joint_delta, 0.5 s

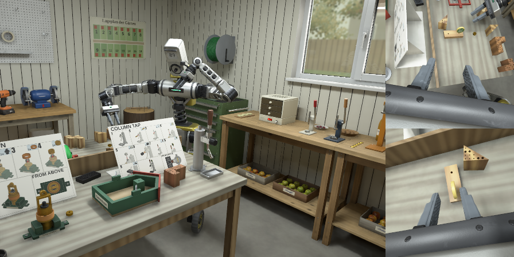R joints 75 62 -75 89 -70 59 -42, 534 -247 183, 31 58 -75, 88 -48 -1, 36. L joints 93 47 -43 124 -81 94 33, 369 106 426, 45 -50 -74, -74 -67 0, 52. Torso joints 476. Base. Camera 2127 807 672, -92 -30 -26, -32 94 4

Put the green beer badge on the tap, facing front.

R462482493484489451478500 B500500500
